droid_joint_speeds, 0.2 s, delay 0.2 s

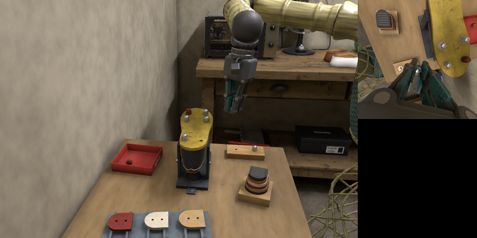R joints 96 28 88 125 89 85 -145, 549 59 189, 10 6 -99, 88 -48 6, 11. Torso joints 636. Camera 547 927 535, 18 -89 -41, -98 -19 -2

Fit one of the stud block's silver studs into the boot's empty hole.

[0.01, -0.45, 0.07, -0.55, 0.10, 0.07, -0.07, 1.00, 0.003]
